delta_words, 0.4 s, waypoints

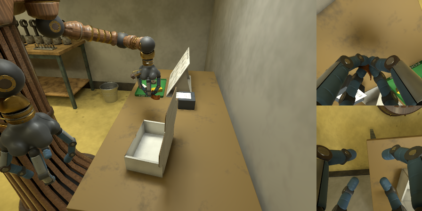R -332 431 333, 0 100 0, 84 0 54, 80, tips 0 -50 179, 49 0 178, 0 50 179, -49 0 179. L -56 505 905, 1 100 0, -100 1 -1, 7, tips 0 9 178, 12 -2 180, -1 -18 179, -13 -1 179. Base. Camera 659, 0 55 84, 100 1 0

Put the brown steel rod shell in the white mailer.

R near 1 close 1t500500500i500500500m500500500r500500500 L right 16 down 14 near 146 ccw 16 close 7t500497499i495498497m500507497r504498498 B500500500
